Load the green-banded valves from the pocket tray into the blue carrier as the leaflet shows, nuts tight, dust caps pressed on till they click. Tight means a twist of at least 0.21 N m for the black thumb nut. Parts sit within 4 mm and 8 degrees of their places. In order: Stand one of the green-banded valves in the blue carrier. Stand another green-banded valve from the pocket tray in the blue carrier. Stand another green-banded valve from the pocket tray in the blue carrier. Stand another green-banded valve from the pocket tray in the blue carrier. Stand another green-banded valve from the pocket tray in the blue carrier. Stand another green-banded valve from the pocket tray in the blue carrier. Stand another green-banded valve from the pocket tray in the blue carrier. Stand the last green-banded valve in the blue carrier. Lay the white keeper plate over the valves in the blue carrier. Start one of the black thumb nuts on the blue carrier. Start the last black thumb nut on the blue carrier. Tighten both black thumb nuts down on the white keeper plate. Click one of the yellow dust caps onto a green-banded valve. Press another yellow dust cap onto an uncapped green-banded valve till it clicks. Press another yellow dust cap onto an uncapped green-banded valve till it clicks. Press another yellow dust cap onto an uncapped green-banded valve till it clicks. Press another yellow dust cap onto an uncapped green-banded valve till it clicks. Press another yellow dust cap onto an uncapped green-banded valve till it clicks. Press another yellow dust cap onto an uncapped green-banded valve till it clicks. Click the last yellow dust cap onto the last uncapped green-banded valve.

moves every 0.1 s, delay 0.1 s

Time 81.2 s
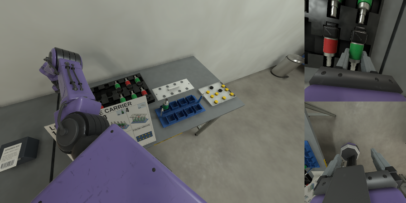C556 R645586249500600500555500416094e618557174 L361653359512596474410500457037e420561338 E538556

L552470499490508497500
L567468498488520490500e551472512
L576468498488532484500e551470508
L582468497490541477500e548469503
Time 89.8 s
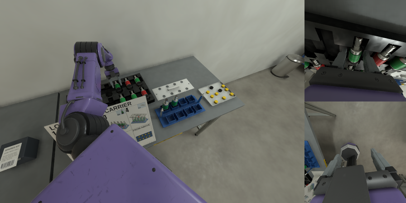C556 R645586249500600500555500416094e618557174 L430659393517592465590500544051e440562345 E538556

L500502500501500500460
L500501500500500500463
hold
hold
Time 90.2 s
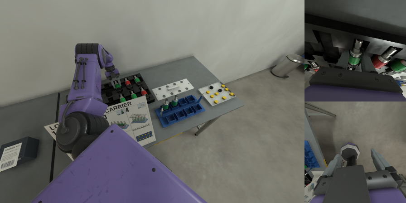C556 R645587249500600500555500416094e618557174 L430659393518592465589500545037e440562345 E538556

Le495499498
Le487499497
Le478499494
Le474501493
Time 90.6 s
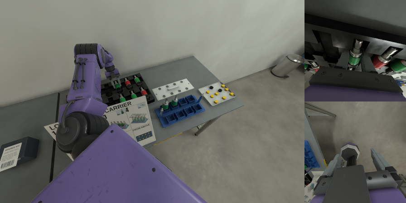C556 R645587249500600500555500416094e618557174 L430659393517592465590500544037e436562345 E538556

Le472503491
Le475505492
Le475507491
L500501500e476510492
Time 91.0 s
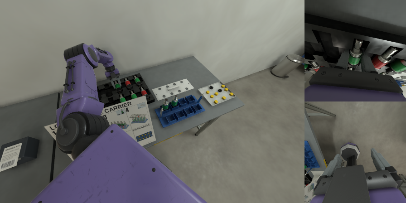C556 R645587249500600500555500416094e618557174 L430660393517592465590500544037e428564342 E538556

Le476511490
Le479511491
Le480513491
Le483513492
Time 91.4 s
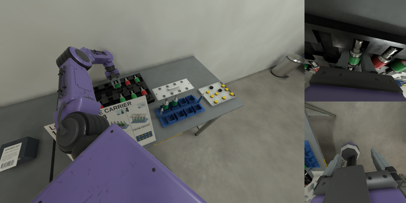C556 R645586249500600500555500416094e618557174 L431659393517592465590500544037e421567340 E538556

L499493500
L499481500
L506469499501498502500e479491486
L517463496503497504500
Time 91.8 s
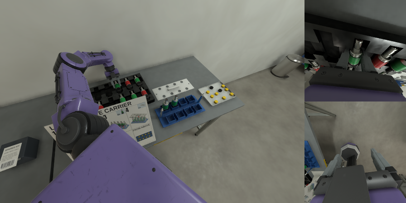C556 R645586249500600500555500416094e618557174 L430657393517592465590500545037e416567336 E538556

L533459493507494509500
L548456492512493513500e472497479
L561454492516492517500
L569455492518492519500
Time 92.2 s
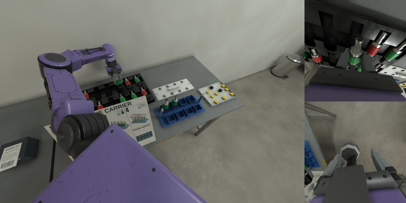C556 R645586249500600500555500416094e618557174 L441644391509596474586505550037e407566330 E538556

L573457492519493519500
L575460491519495518500
L577464490518497518500
L578468489518499517500e563447518
